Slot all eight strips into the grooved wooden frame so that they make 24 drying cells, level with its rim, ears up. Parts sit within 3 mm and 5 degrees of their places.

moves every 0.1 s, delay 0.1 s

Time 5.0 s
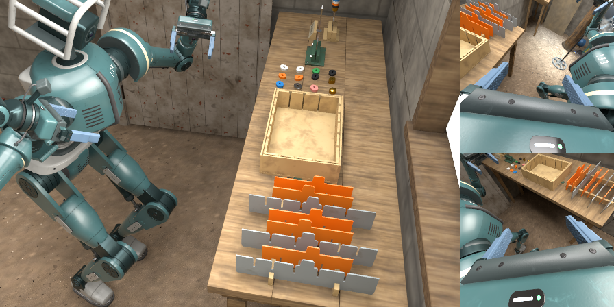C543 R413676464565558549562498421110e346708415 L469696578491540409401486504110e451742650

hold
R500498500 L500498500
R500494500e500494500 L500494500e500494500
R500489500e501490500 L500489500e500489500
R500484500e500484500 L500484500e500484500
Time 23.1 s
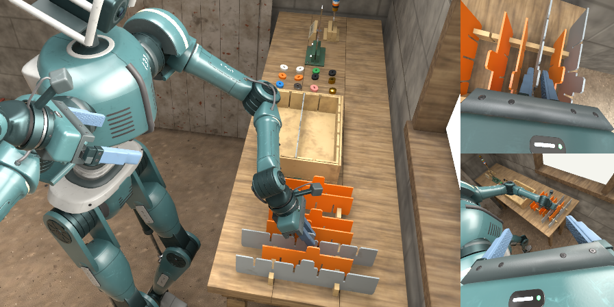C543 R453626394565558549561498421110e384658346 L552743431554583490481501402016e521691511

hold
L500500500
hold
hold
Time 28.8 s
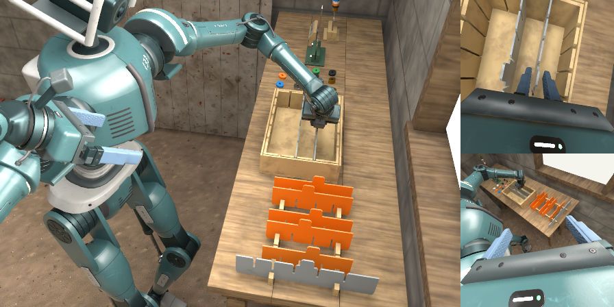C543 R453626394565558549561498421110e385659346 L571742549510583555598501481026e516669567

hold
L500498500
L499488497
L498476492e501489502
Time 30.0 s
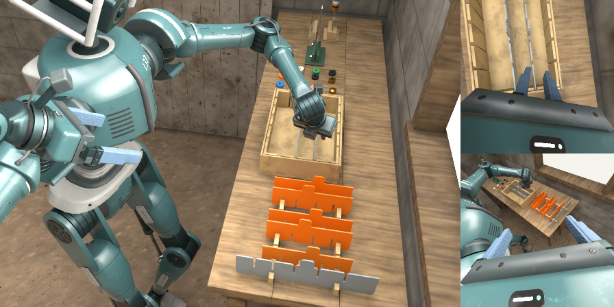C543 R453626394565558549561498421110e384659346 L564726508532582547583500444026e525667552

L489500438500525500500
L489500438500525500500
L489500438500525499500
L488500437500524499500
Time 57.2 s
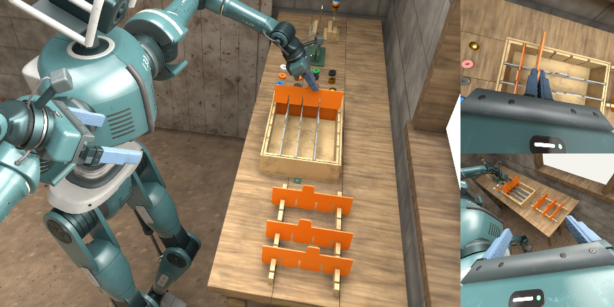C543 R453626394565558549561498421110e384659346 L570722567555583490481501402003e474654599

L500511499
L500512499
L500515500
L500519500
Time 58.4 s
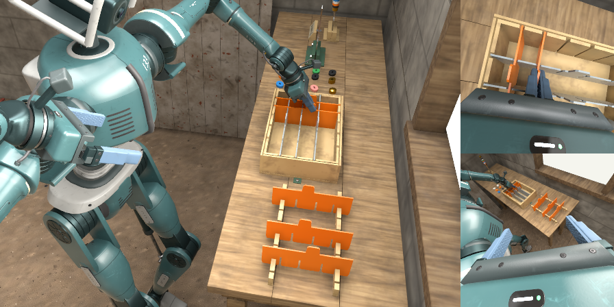C543 R453626394565558549561498421110e384659346 L570742567555583490481501402003e482655596

hold
L500501500500500500523
hold
hold
hold
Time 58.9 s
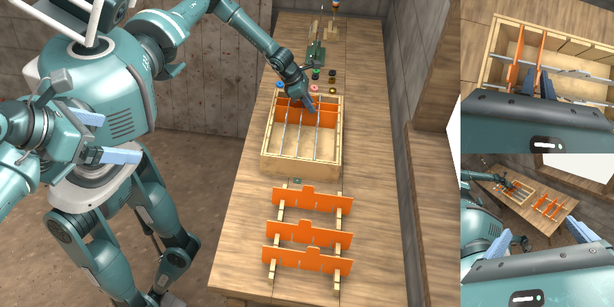C543 R453626394565558549561498421110e384659346 L570742567555583490481501402023e482655596

hold
L500500500
L499498500
L497488501
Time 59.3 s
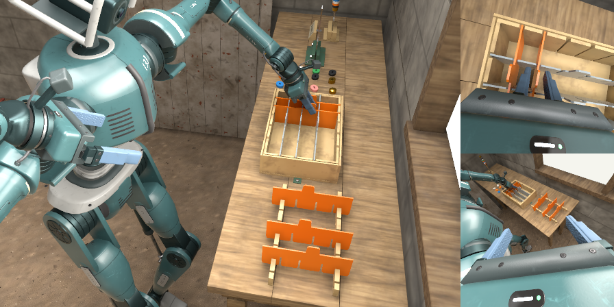C543 R453626394565558549561498421110e384659346 L570742567555583490481501402026e482655596

L494476500
L489467489e480499507
L486464475e482500506
L488474458e498502500
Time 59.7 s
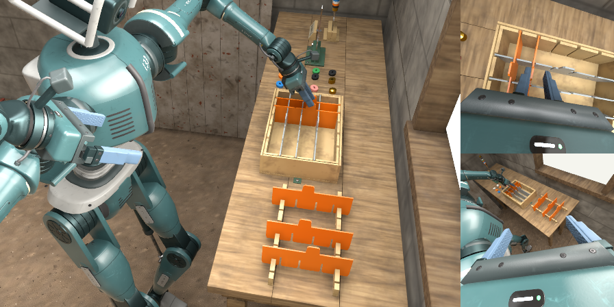C543 R453626394565558549561498421110e384659346 L565729562555583490481501402026e474654599

L491489445
L494497438
L493500438500500499500
L493500438
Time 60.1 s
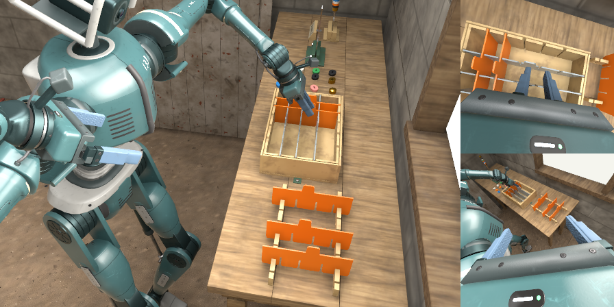C543 R453626394565558549561498421110e384658346 L562726536556582490481501402026e486656595

L493500438e545503476
L493501438e549501469
L493501438e548501463
L493500438499500499500e546503456
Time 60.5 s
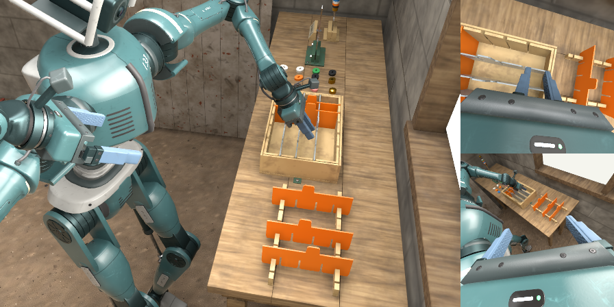C543 R453626394565558549561498421110e384659346 L560726509556582490481501402026e506657581

L493500439e542503453
L493500439
L493500438
L492500438
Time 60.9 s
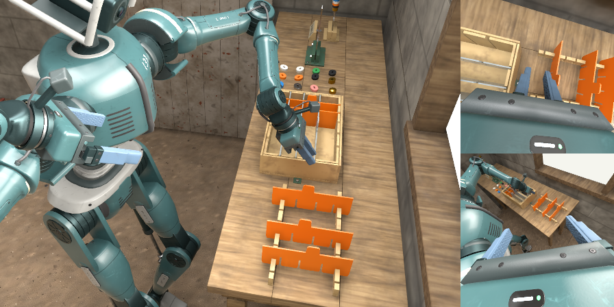C543 R453626394565558549561498421110e384659346 L557726481557582490481501402026e523659558

L493499438e522506440
L493500438500500499500e517503438
L493500438e511504438
L493501438e505505440
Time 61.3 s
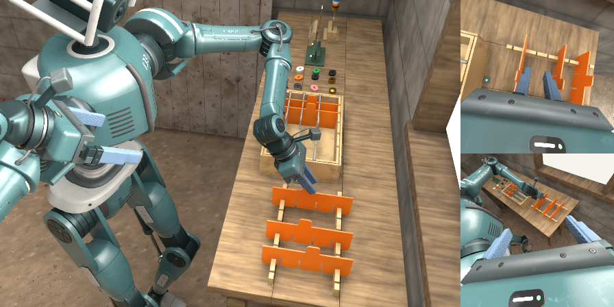C543 R453626394565558549561498421110e384659346 L554726454558581490482501402026e531661531

L492502439
L492505441
L493507445
L495509458
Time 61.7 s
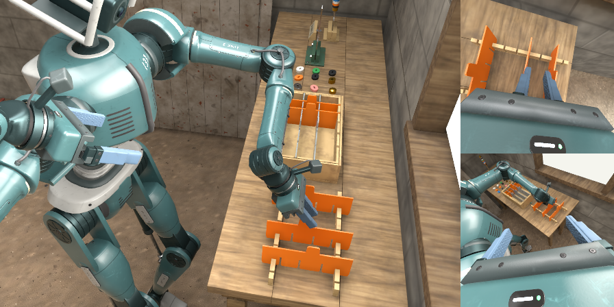C543 R453626394565558549561498421110e384659346 L551728428558581490482501402026e528665505

L496508473
L498505487
hold
hold
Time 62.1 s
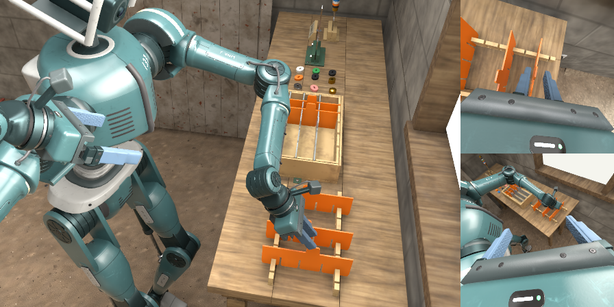C543 R453626394565558549561498421110e384659346 L550730421558581490482501402026e526667498

L501500501
hold
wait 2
L501500501
hold
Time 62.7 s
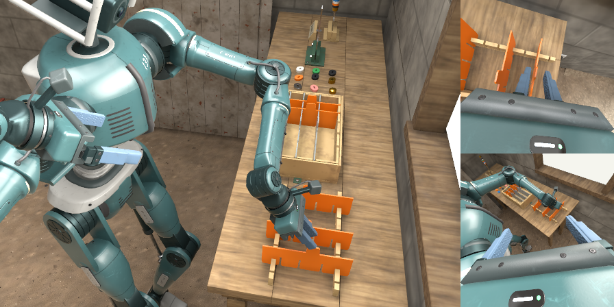C543 R453626394565558549561498421110e384659346 L550730421558581490481501402026e526667499

hold
hold
L502507499
L504515498499501500500
L505521498
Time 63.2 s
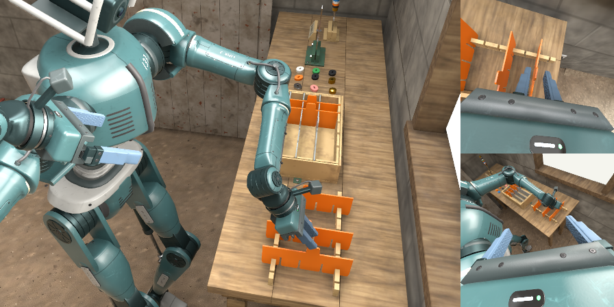C543 R453626394565558549561498421110e384659346 L551732421558581490481501402026e526669498

L506523499500500500490
L506519499
L504514499
L502507499
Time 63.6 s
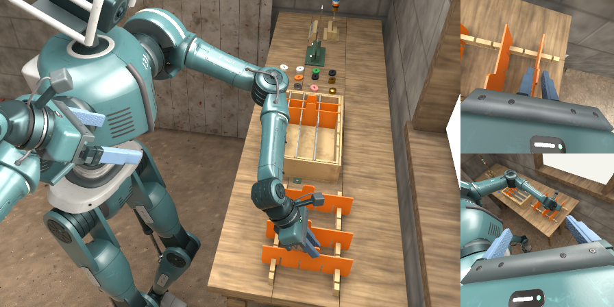C543 R453626394565558549561498421110e384659346 L554741421558581489481501402016e524673497

L500503500
hold
L500500500500500500484
hold
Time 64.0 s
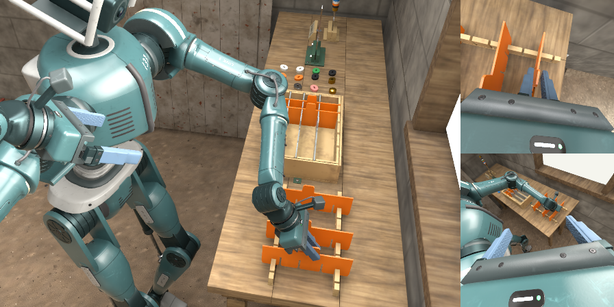C543 R453626394565558549561498421110e384659346 L554743420558581489481501402016e524674497

hold
hold
hold
hold
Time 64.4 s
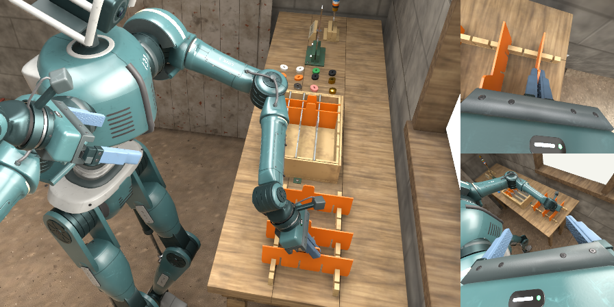C543 R453626394565558549561498421110e384659346 L554742420558581489481501402003e524674497

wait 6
L499488500
L499474500e505483503
L500460500
L500452502
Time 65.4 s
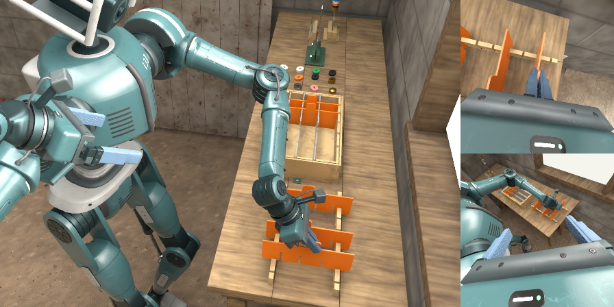C543 R453626394565558549561498421110e384659346 L554732420558581489481500402003e526668498

L502448514
L503451528
L505467545
L507485558e509487557
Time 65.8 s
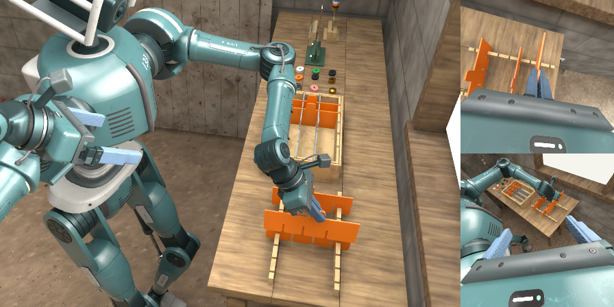C543 R453626394565558549561498421110e384659346 L555713432558581489481500402003e530658511

L508496565e504492564
L508499566e498495565
L507501566e492497565
L507501566e485498565
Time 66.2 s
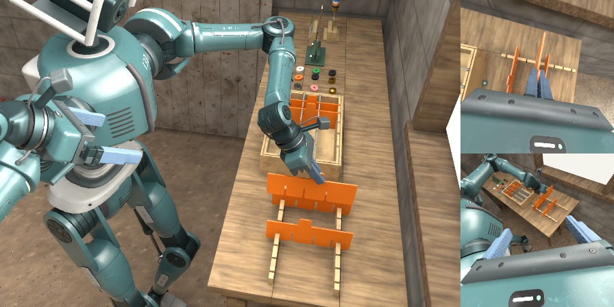C543 R453626394565558549561498421110e384659346 L558711460558581489481500402003e530655540

L507501566e479499564
L508501565e473499562
L507501564e467499560
L507500564
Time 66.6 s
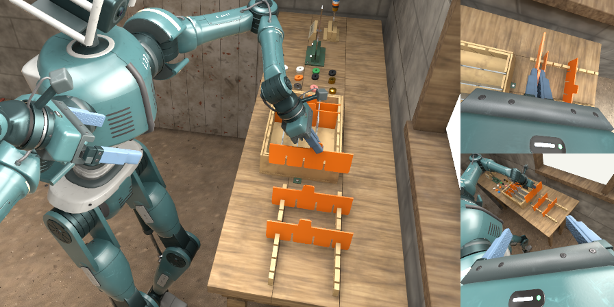C543 R453626394565558549561498421110e384659346 L561712489558581489481500402003e518654567

L507500565
L507500565
L507500565
L508500565
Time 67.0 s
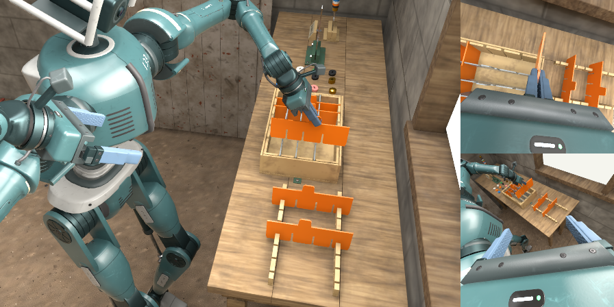C543 R453626394565558549561498421110e384659346 L563712517557581489481500402003e497655588

L508499565
L507500563e456501519
L506507559e463503513
L506514552e473503509
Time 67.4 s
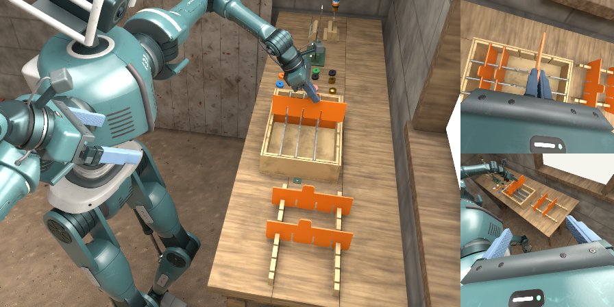C543 R453626394565558549561498421110e384659346 L566713545557581489481500402003e478656598

L504519534
L502520515
L501513504
hold
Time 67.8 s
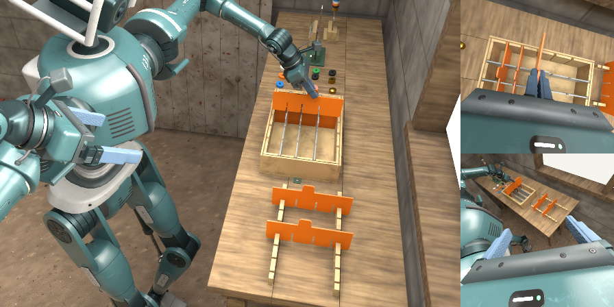C543 R453626394565558549561498421110e384659346 L567720554557581489481500402003e475656599

hold
hold
L501505499
L501510499
L500512500
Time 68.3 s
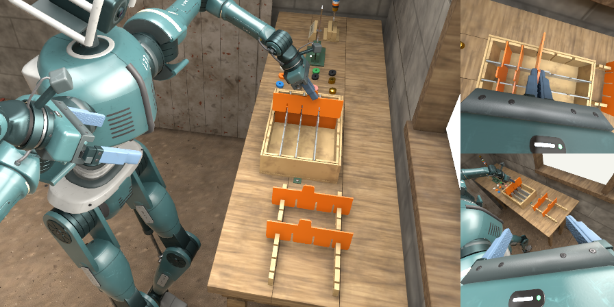C543 R453626394565558549561498421110e384659346 L567722554557581489481500402003e476655598

L500512500500499500500
L500512500
L500514500
L500519500
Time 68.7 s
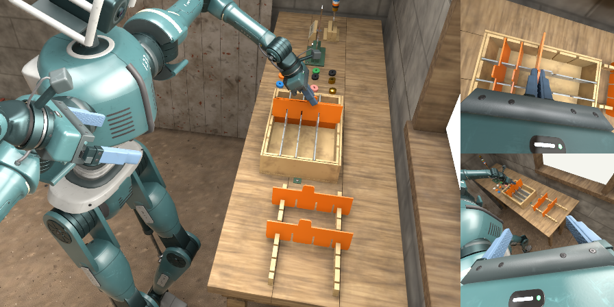C543 R453626394565558549561498421110e384659346 L568727554558581490482501402003e478655598

L500523500
L500524500
L500523500
L500519500
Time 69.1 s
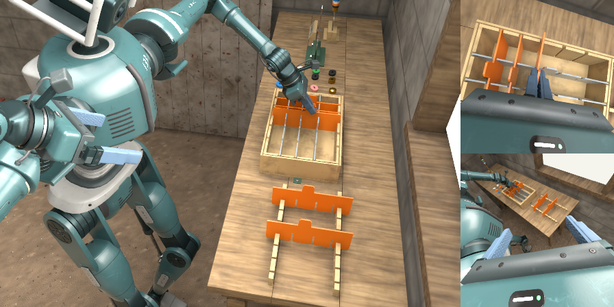C543 R453626394565558549561498421110e384659346 L568737554558581490481501402003e483656596

L500514500
L500507500
hold
hold
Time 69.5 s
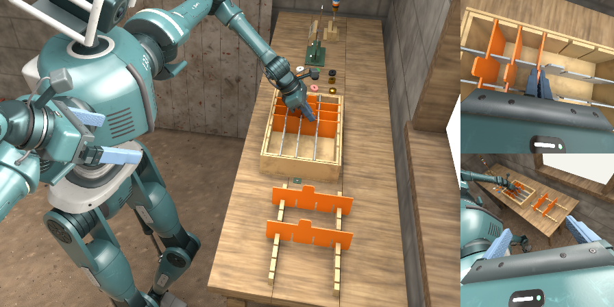C543 R453626394565558549561498421110e384658346 L568742554558581490481501402003e485656595

L500501500500500500523
hold
hold
hold
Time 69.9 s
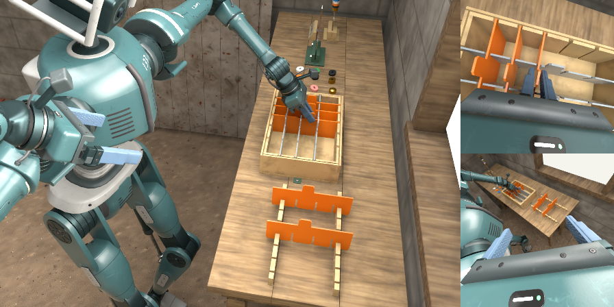C543 R453626394565558549561498421110e384659346 L568742554558581490481501402022e485656595

hold
hold
L498493500
L494481501
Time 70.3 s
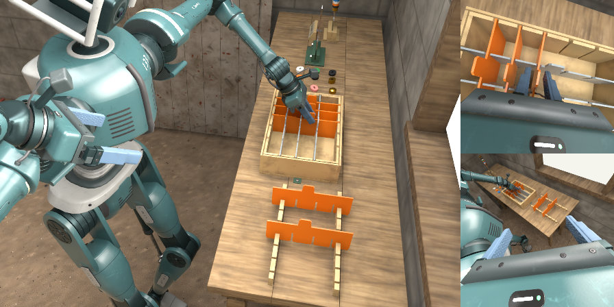C543 R453626394565558549561498421110e384659346 L567742554558581490481501402026e484656595

L490470494500500501500
L487464479500500502500
L488470462502500506500
L490485447503500512500
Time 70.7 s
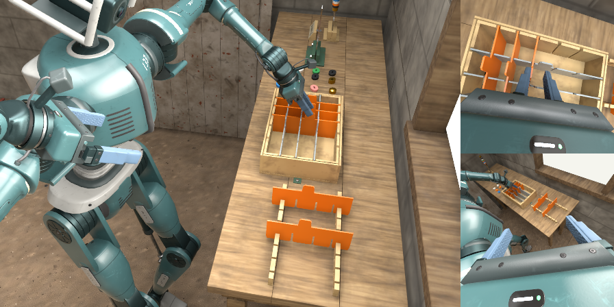C543 R453626394565558549561498421110e384659346 L563729548556582490482500402026e481655597

L492497438503501515500
L493501436503501516500e558501467
L493501436503500516500e559498459
L492501436503500516500e557496451
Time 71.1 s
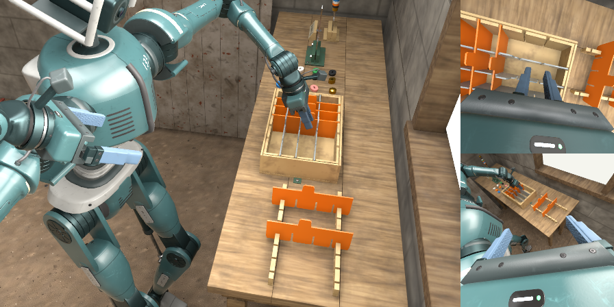C543 R453626394565558549561498421110e384659346 L560727521536593494481501402026e505655583

L492502437503500516500e550496446
L492502436503500516500
L492504437503500515500
L492508439503500514500
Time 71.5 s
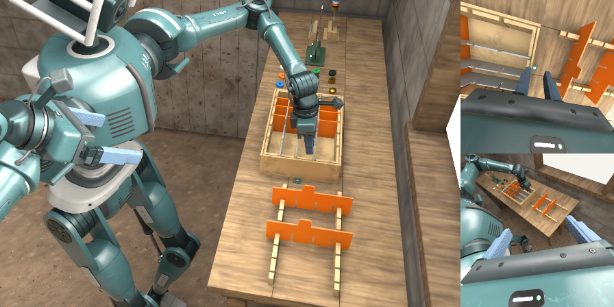C543 R453626394565558549561498421110e384658346 L557728493513599499481501402026e524655557

L493510448502500510500
L495510462500501505500
L497508479
L499504492
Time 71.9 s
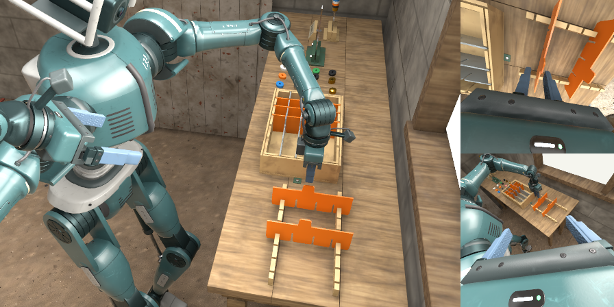C543 R453626394565558549561498421110e384658346 L554732473500600501481501402026e530658540

hold
hold
L501507501
L502515501500499500500
